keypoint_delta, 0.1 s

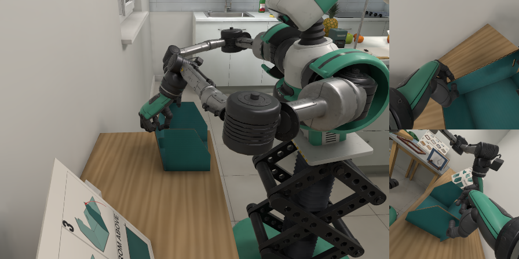R -52 420 928, 5 92 -39, 7 -39 -92, 27, tips 16 18 106, 16 76 107, 6 43 75, -10 40 66, -21 39 60. L -110 435 781, 13 99 3, 98 -13 13, 0, tips 17 -37 105, 19 -52 107, 6 -45 63, -10 -43 56, -22 -42 51. Base. Camera 555, 0 48 88, 100 -1 0

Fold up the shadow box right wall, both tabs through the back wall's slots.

R500498486499501504500498495t500499500i500501500m500501501r500500500l500500500 L502508500506498500497500499t503489496i503512493m500500500r500500500l501501501 B500500500
